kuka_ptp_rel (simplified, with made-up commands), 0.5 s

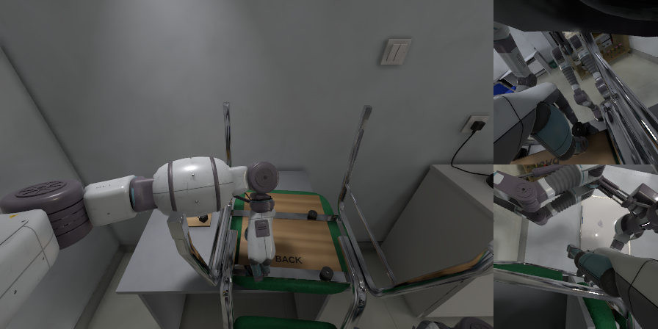R joints 10 22 23 97 111 -100 -153, 441 -319 696, 62 69 -37, -61 72 33, 0, tips 83 118 98, 33 101 130, 7 105 137. L joints 99 25 -87 100 109 -93 -98, 531 -27 836, -1 0 -100, 99 13 -1, 18, tips 26 -31 153, 23 -83 154, 9 -56 79. Torso joints 430. Base. Head 0 35. Camera 227 0 1399, 81 0 -58, 0 -100 0

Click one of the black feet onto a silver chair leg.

L: PTP_REL {A1 0.77, A2 0.22, A3 0.88, A4 0.76, A5 0.53, A6 -0.86, A7 -0.16}
L: GRIP(22.0)
L: SET_thumb({thumb_x -2.9, thumb_y 0.3, thumb_z 0.3})
L: SET_index({index_x -0.4, index_y -1.0, index_z 0.6})
L: SET_middle({middle_x 0.0, middle_y 0.9, middle_z 9.9})
